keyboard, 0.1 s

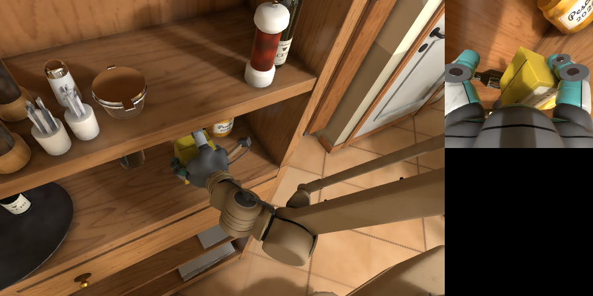R -26 585 408, -45 25 86, 12 97 -23, 105, tips 0 -72 120, 50 29 122, -50 29 122. Camera 714, 6 82 57, 100 -7 0

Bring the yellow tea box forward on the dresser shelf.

> d4 f5 s8 x15
